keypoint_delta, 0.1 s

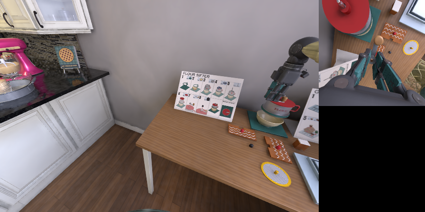R 595 322 534, -2 100 -1, -38 -1 -93, 16. Base. Camera 1397, 0 58 81, 100 0 0

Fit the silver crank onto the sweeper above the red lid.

R549492526498499487509500517 B500500500
